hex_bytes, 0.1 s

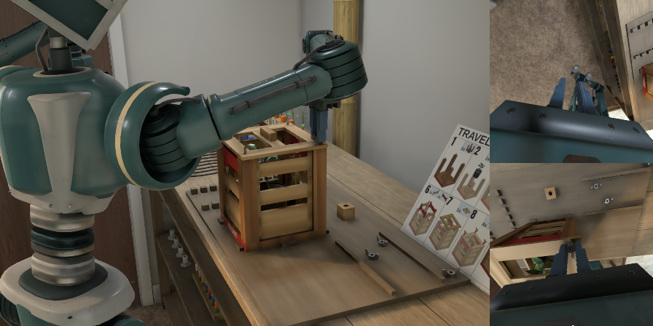R 156 366 1217, -1 100 -1, 42 0 -91, 16. L -470 310 1442, 0 100 -1, 94 0 -34, 22. Base. Camera 638, -1 33 94, 100 4 0

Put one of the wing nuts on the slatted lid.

8008008008007FE94FA5A800800800800800800CBA800800800
